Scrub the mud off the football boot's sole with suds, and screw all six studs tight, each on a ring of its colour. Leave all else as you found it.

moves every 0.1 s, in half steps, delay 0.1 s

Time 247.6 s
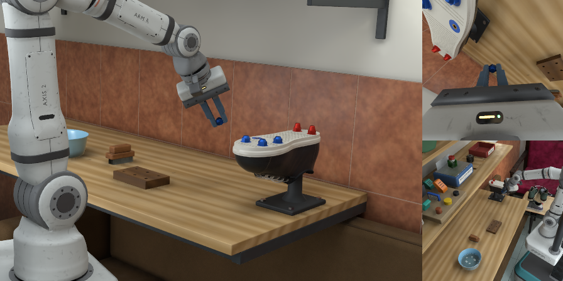C512 R512569631540585534410544496016e419495554

R541490465468482511500
R541494463470484516500
R541496465471484520500
R539498466473482520500
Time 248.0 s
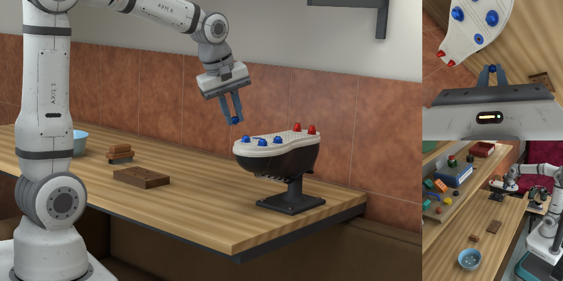C512 R521567623527594519408531476016e429495561

R539500464473482521500
R539502464477482525500
R535510467479482526500
R529516473481480525500
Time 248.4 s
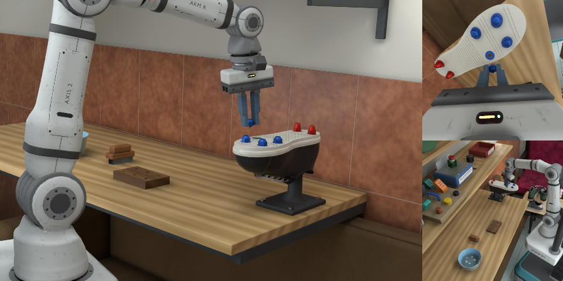C512 R528568616507600505409509460016e443497569

R516516484489478516500
R506514494496478506500
R499508498500484500500
hold
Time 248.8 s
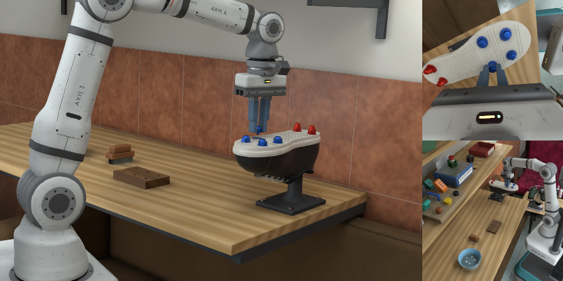C512 R530571614500600500415500447016e449498571

hold
R500500500
hold
hold
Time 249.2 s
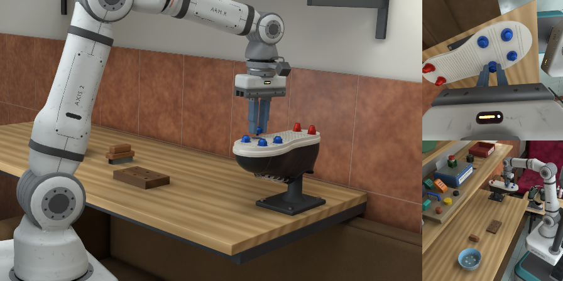C512 R531571614500600500416500446016e449498571

R500504500
R500508500
R500512500
R500512500500506500500
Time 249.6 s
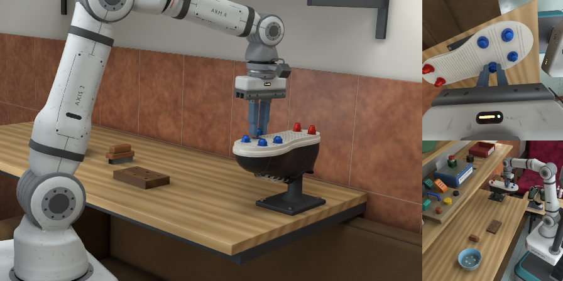C512 R531573614500600500416500446016e449498572

R500508500500542500500
R500504500499582498500
R500502500500604500500
R500502500498608501500
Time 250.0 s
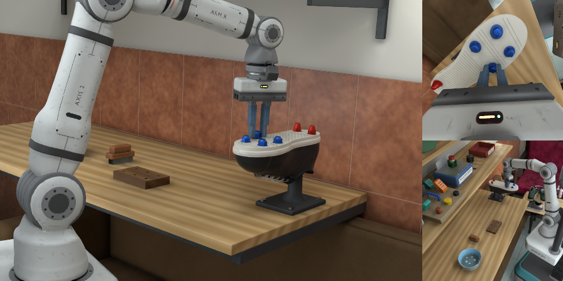C512 R530573614500600500400500492016e449498572

R500502500498608501500
R500502500500608500500
R500502500500610500500
R500502500500610500500
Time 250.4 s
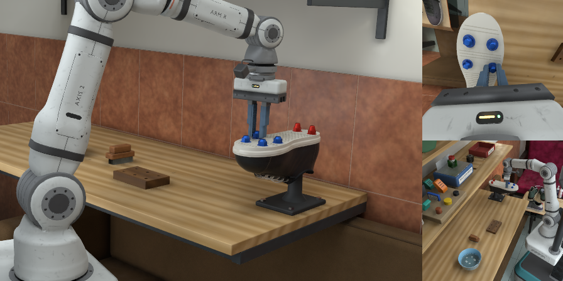C512 R530573614500600500424500565016e449498572

R500502500500608500500
R500502500498608501500
R500502500498608501500
R500502500500610500500
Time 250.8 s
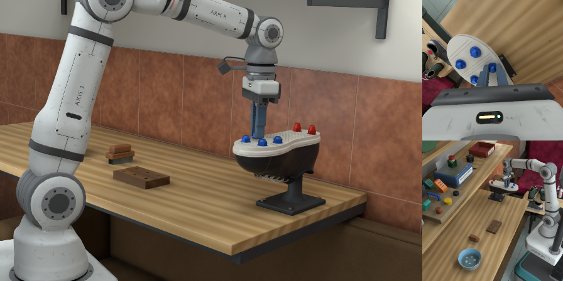C512 R530574614500600500491500600016e449498572

R500502500500610500500
R500502500500608500500
R500502500500608500500
R500502500500608500500
